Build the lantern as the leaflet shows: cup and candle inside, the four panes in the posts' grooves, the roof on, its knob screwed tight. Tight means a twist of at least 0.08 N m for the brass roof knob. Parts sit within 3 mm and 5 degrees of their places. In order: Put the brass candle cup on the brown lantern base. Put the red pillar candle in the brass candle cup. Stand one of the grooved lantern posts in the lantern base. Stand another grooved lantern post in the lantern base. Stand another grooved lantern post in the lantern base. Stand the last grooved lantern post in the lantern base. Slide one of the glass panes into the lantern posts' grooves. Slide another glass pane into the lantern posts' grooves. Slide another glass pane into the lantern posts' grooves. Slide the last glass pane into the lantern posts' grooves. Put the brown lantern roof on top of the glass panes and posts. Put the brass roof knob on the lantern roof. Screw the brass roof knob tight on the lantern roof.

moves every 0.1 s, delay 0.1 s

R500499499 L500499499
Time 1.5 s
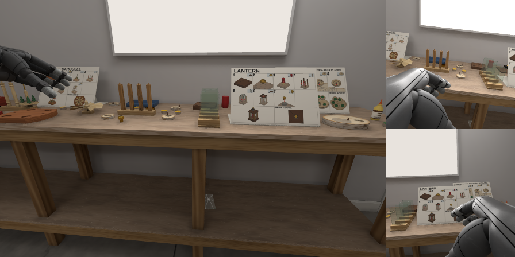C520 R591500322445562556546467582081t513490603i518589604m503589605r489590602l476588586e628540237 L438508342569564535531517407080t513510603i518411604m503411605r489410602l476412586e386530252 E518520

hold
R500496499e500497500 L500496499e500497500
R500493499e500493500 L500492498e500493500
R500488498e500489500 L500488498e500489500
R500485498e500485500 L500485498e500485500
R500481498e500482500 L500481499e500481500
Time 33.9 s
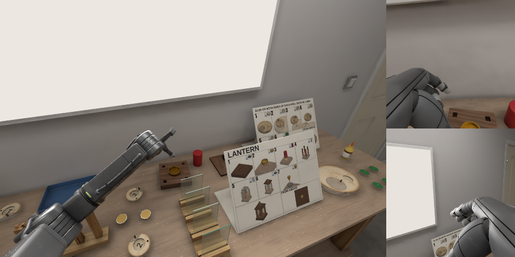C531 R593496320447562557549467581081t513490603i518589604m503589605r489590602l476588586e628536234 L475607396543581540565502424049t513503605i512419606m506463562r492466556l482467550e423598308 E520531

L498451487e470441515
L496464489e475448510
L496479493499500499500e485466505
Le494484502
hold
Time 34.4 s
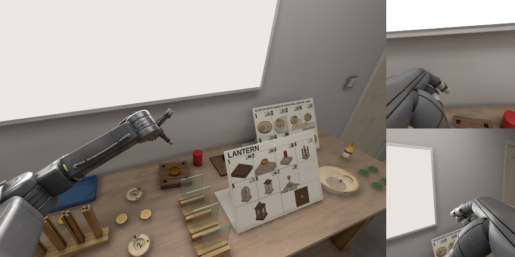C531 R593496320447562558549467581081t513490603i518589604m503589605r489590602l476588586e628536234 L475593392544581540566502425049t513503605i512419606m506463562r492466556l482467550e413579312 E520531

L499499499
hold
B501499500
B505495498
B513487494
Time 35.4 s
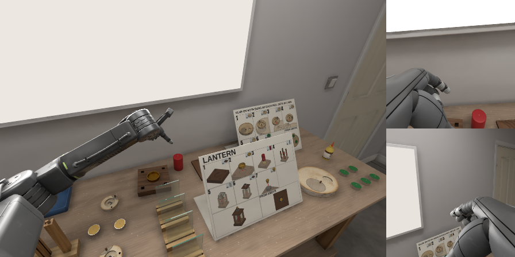C531 R594496321447562558549467581081t513490603i518589604m503589605r489590602l476588586e625536233 L476593393544581539565501424049t513503605i512419606m506463562r492466556l482467550e411580310 E520531

B543454480
B541456481
B537460483
B532467486
B524475489
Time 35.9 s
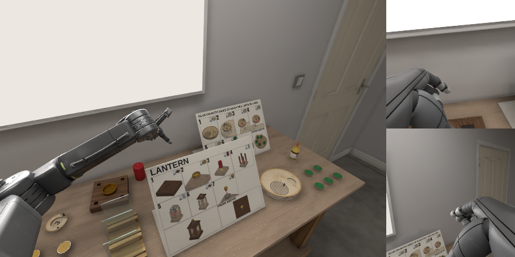C531 R593496320446562557549467581081t513490603i518589604m503589605r489590602l476588586e626536233 L474593392544581539565501424049t513503605i512419606m506463562r492466556l482467550e411579311 E520531

B516484493
hold
hold
hold
hold
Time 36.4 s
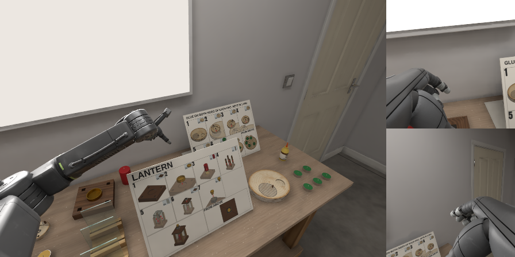C531 R592496320447562557548467581081t513490603i518589604m503589605r489590602l476588586e628536233 L474593392544581539565501424049t513503605i512419606m506463562r492466556l482467550e412579311 E520531

hold
hold
hold
hold
hold
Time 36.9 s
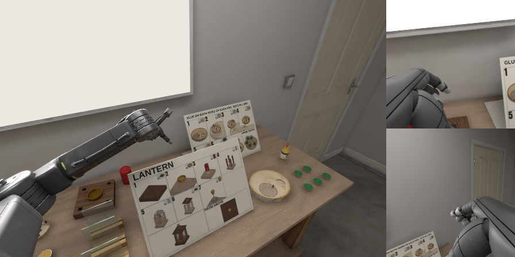C531 R593496320446562557549467581081t513490603i518589604m503589605r489590602l476588586e627536233 L475593392544581539565501424049t513503605i512419606m506463562r492466556l482467550e413579311 E520531

hold
hold
hold
L489506500501501499500t500498500i500501500e489494494
L476514499t500497500i500502500e477490486
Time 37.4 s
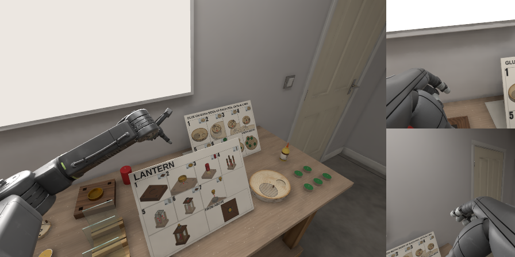C531 R593496320447562557549467581081t513490603i518589604m503589605r489590602l476588586e628536234 L474593393544581539565501424048t513502605i512419606m506463562r492466556l482467550e412579311 E520531

L460523499501502498500t500492501i500507501m500500498r500500498l500500499
L451529498501503497500t500501500i500501500m499500500r500499500l501500500
L446531499502503497500t500496500i500504500r500500499l500500499
L446532500502503497500t500502499i500498499m500500501r500500501l500500501
L446532500502503497500t500498500i500501500l501500500
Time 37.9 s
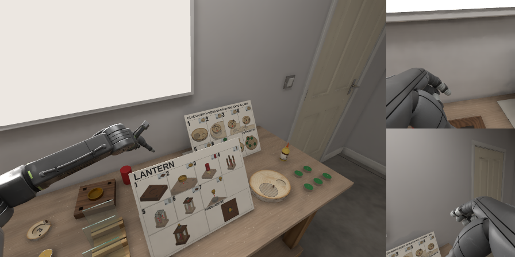C531 R593496320447562558548467581081t513490603i518589604m503589605r489590602l476588586e628536234 L454606393549578539562501422041t513498605i512424606m505463562r492466555l482467550e398574299 E520531

L447533500502503497500t500503500i500497500l500500501
L446532500502503497500t500502500
L446532500502503497500
L446532499502503497500
L447533499502502497500
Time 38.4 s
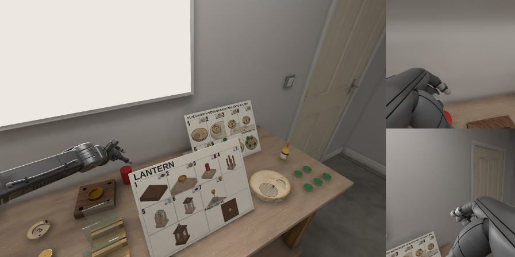C531 R593496320447562557548467581081t513490603i518589604m503589605r489590602l476588586e628536234 L430621393555574539558500419045t513500605i512421606m505463562r492466556l482467551e391570290 E520531

L449534500502502497500
L455534502502502497500
L472530505502502498500
L490525508
L500515506
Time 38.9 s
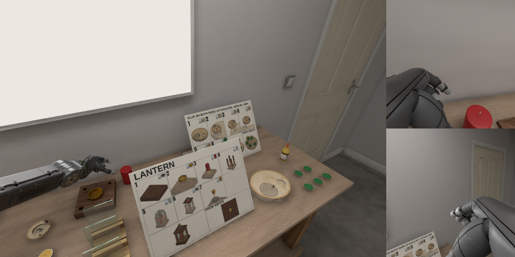C531 R593496320447562557548467581081t513490603i518589604m503589605r489590602l476588586e628536234 L414635395559571539555500417045t513500605i512421606m505463562r492466556l482467551e392573291 E520531

L502507503
hold
hold
hold
L508508503
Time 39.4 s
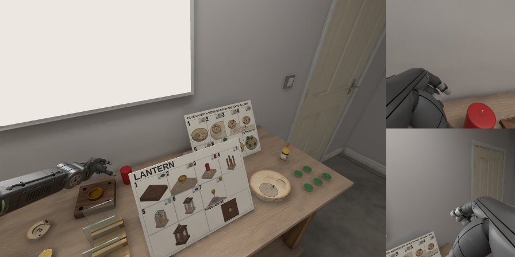C531 R593496320447562558549467581081t513490603i518589604m503589605r489590602l476588586e628536234 L414637396559571539555500417045t513500605i512421606m505463562r492466556l482467551e393574292 E520531

L516517508
L521523511
L521523512501499500500
L519521511
R500499497 L516518509
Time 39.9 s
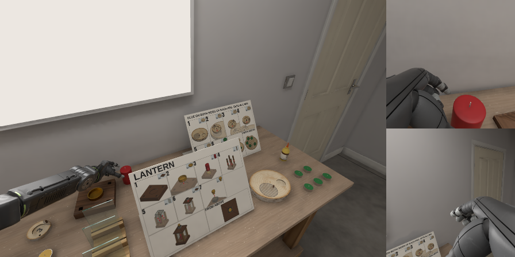C531 R593496320447562557549467581081t513490603i518589604m503589605r489590602l476588586e628536234 L422647400559571539556500417045t513500605i512421606m505463562r492466556l482467551e400584296 E520531

L511511505
L505505502
hold
hold
hold
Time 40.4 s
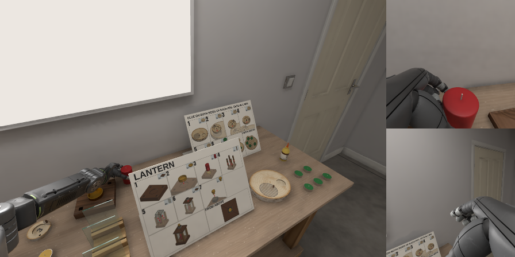C531 R593496320447562558549467581081t513490603i518589604m503589605r489590602l476588586e628536234 L425650402559571540556500417045t513500605i512421606m505463562r492466556l482467551e403587298 E520531

Lt500498500
Lt500496500i500503500
hold
Lt500497500
Lt500497500i500502500
Lt500497500i500502500
Lt500497500
Lt500497500i500502500
Lt500497500i500502500
Lt500497500
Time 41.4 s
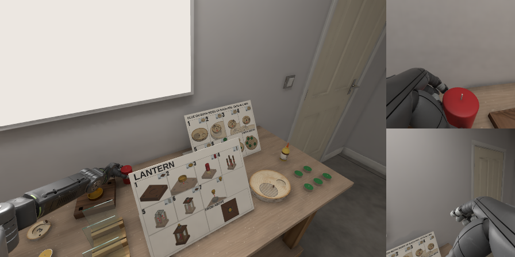C531 R593496320447562557549467581081t513490603i518589604m503589605r489590602l476588586e628536234 L425650402559571540556500417035t513492605i513427606m505463562r492466556l482467551e403587298 E520531

Lt500497500i500502500
Lt500497500
Lt500501500i500502500
Li500502500
Li500502500
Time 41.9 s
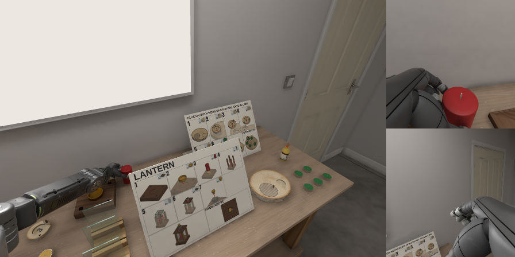C531 R593496320447562557549467581081t513490603i518589604m503589605r489590602l476588586e628536234 L425650402559571540556500417032t513491605i513429606m505463562r492466556l482467551e403587298 E520531

Li500503500
hold
Li500504500
hold
Li500505500
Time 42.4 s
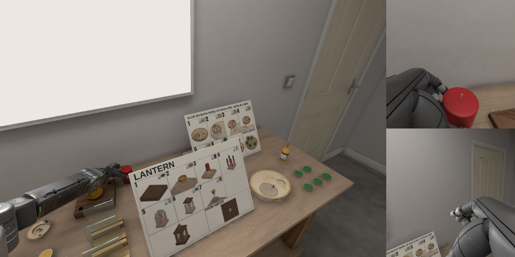C531 R593496320447562557548467581081t513490603i518589604m503589605r489590602l476588586e628536234 L425650402559571540556500417031t513492605i513432606m505463562r492466556l482467551e403587298 E520531

Lt500496500i500504499l501500499
Lt501488499i501510498m500500498r500500498l501500498
Lt501481498i502516497m500500497
Lt501481497i502516497r500500497l501500498
Lt501480497i502518496m500500497l500500498
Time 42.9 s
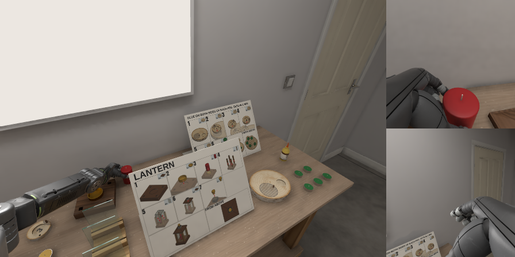C531 R593496320447562557549467581081t513490603i518589604m503589605r489590602l476588586e628536234 L425650402559571540556500417028t513490605i513435605m505463560r492466554l483467549e403587298 E520531

Li502519496m500500497r500500498
Lr500500498l500500498
Lm500500497r500500498
hold
Lm500500498r500500498l500499498
L501497498m500500498r500500498
L501490498
L500483499
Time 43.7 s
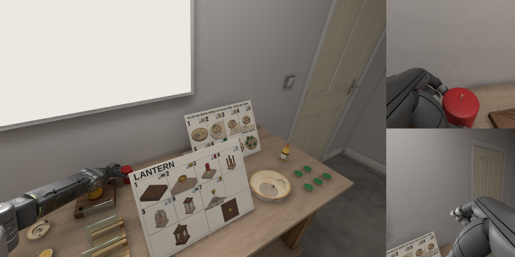C531 R593496320447562557549467581081t513490603i518589604m503589605r489590602l476588586e628536234 L425649402559571540556500417028t512490605i513435605m505463554r492467549l482466545e403587298 E520531

L500479499t502480497m500499499r500499499l500499499
L500480498
L501486498
L501492498
L501497498t503480497r500499499l500500499
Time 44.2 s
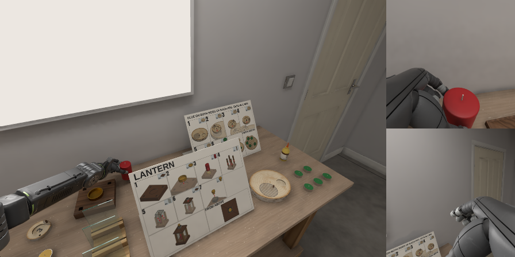C531 R593496320447562557548467581081t513490603i518589604m503589605r489590602l476588586e628536234 L425642402559571540556500417028t512490605i513435605m505462553r492466548l482465544e400584296 E520531

hold
hold
hold
hold
L501499497
hold
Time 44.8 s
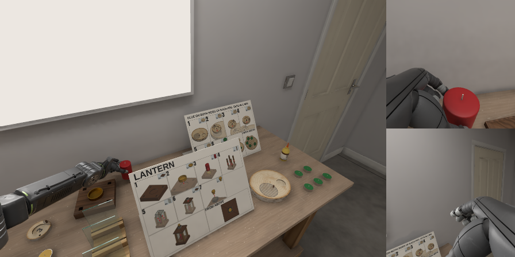C531 R593496320447562557548467581081t513490603i518589604m503589605r489590602l476588586e628536234 L425642402559571540556500417028t513490605i513435605m505462553r492465547l482465543e400584296 E520531

hold
hold
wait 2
L501498499e503509497
Le504516495
Le506522493
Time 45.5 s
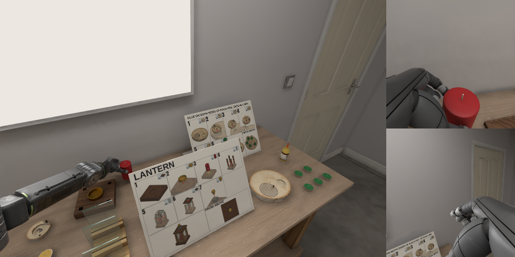C531 R593496320447562557548467581081t513490603i518589604m503589605r489590602l476588586e628536234 L425642402559571540556500417028t513490605i513435605m505462553r492465547l482465543e400587295 E520531

Le507522493
Le509523493
Le511524493
L500499498e510521495
hold
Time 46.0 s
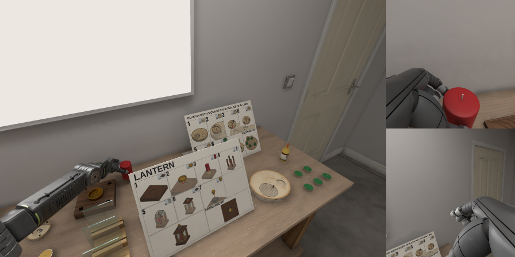C531 R593496320447562557548467581081t513490603i518589604m503589605r489590602l476588586e628536234 L425642402559571540556500417028t513490605i513435605m505462553r492465547l482465543e403594292 E520531

hold
hold
hold
L492495491500503500500
L483490482500507500500
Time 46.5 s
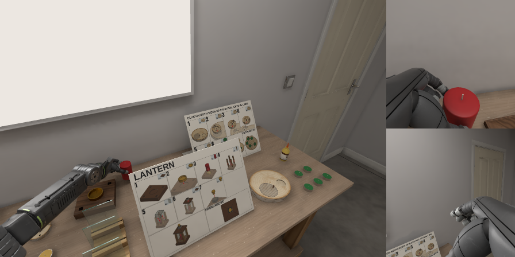C531 R593496320447562557549467581081t513490603i518589604m503589605r489590602l476588586e628536234 L424642401559571539555500417028t513490605i513435605m505462553r492465547l482465543e403597291 E520531

L472485473500510500500
L466482467500512500500
L463480463500513500500
L463480462500514500500
L464482464500515500500
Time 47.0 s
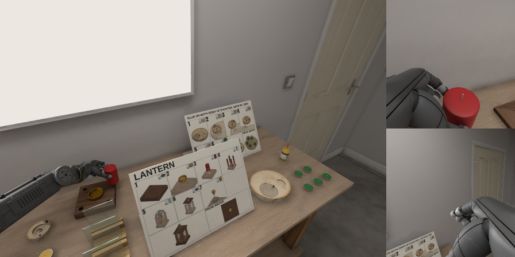C531 R593496320447562557548467581081t513490603i518589604m503589605r489590602l476588586e628536234 L410636387564571528540500408028t513490605i513435605m505462553r492465547l482465543e391585281 E520531

L466486466500514499500
L475499474500510499500
L485510483500506499500
L494512492500503500500
hold
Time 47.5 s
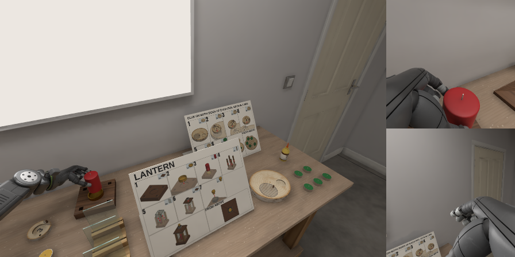C531 R593496320447562557548467581081t513490603i518589604m503589605r489590602l476588586e628536234 L400636377568571519527500404028t513490605i513435605m505462553r492465547l482465543e391589275 E520531

hold
hold
hold
L497501496500500498500
L495503495500500496500
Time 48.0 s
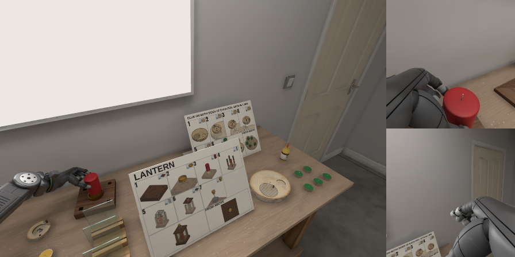C531 R593496320447562557548467581081t513490603i518589604m503589605r489590602l476588586e628536234 L400636377568571519527500404028t513490605i513435605m505462553r492465547l482465543e391589275 E520531

L496503496
L498502497
hold
L500500498
L500500499
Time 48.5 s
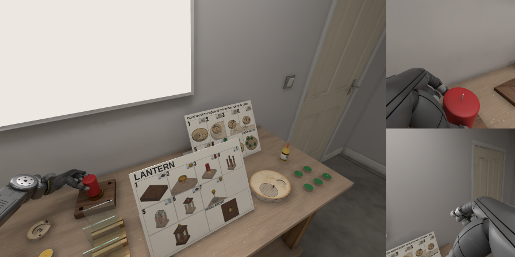C531 R593496320447562557548467581081t513490603i518589604m503589605r489590602l476588586e628536234 L399638376570568519527499404028t513490605i513435605m505462553r492465547l482465543e392591275 E520531

hold
L501500499
hold
hold
hold
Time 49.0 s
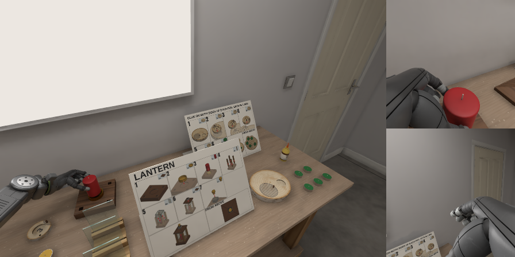C531 R593496320447562557548467581081t513490603i518589604m503589605r489590602l476588586e628536234 L399639376570568519527499404028t513490605i513435605m505462553r492465547l482465543e392592275 E520531

L500499498
L500501498
L501503499500500499500
L501504499
L501505499
L500505499
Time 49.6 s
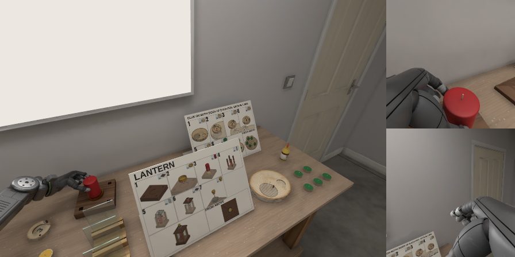C531 R593496320447562557549467581081t513490603i518589604m503589605r489590602l476588586e628536234 L399640376571568519527499404028t513490605i513435605m505462553r492465547l482465543e393593276 E520531

L500505498
L501505498
L501505499
hold
hold
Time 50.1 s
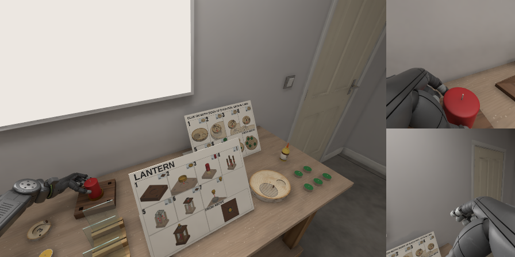C531 R593496320447562557548467581081t513490603i518589604m503589605r489590602l476588586e628536234 L399643376571568519527499404028t513490605i513435605m505462553r492465547l482465543e394595277 E520531

Lt500480496i501518496r499499499
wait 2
Lt500490499i501509499
Lt501500500i501500500r501501500
Lt501501500i501499500
Lt500501500i500498500
Lt500502500i500498500
Lt500502500i500497500
Lt500508500i500491500m500501503r499500503l501501502
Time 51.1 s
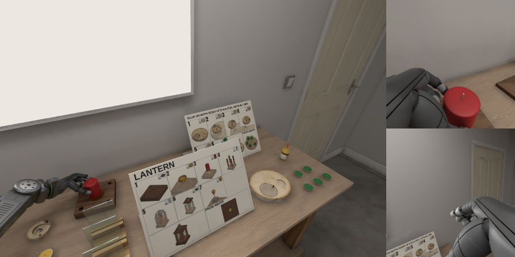C531 R593496320447562557548467581081t513490603i518589604m503589605r489590602l476588586e628536234 L399643376571568519527499404033t514493604i513432605m505462553r492465547l482465543e394595277 E520531

Lt499507500m500500505r500501503l501502505
Lt499504500m500500505r500501506l500501503
L500499498m500500505l500501502
Lm500501504l500500501
Lm500501504r500500502
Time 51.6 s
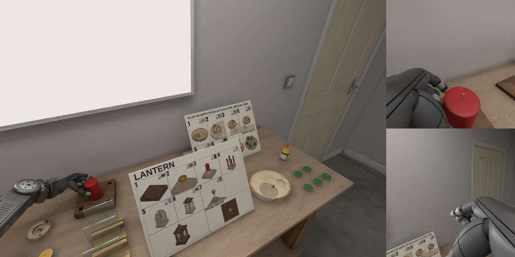C531 R593496320447562557548467581081t513490603i518589604m503589605r489590602l476588586e628536234 L399643376571568519527499404043t513499604i513424605m505463560r492466553l482467546e394595277 E520531

Ll500500501
Lr500500502l500500501
Ll500500501
Ll500500501
Ll500500502 E507501
E529504
E561509
E595514
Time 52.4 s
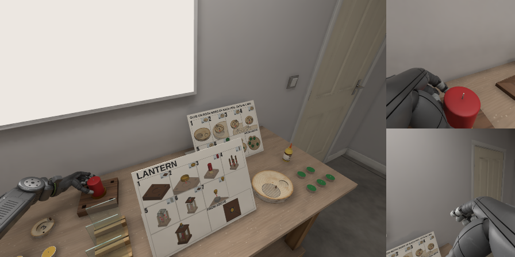C532 R599496315450562561553467578081t513490603i518589604m503589605r489590602l476588586e628536226 L408643383572568514521499402042t513499604i513424605m505464562r492466555l482467549e397595284 E524532

E621518
E636521
E636521
E622519
E595514
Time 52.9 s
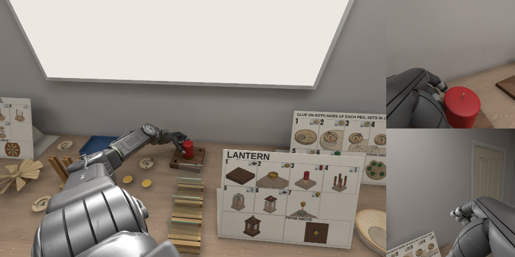C538 R630494241497562578590467529081t513490603i518589604m503589605r489590602l476588586e600534153 L520641411566568468457499410042t513499604i513424605m505464562r492466555l482467550e452593339 E561538

E559509
hold
hold
hold
hold
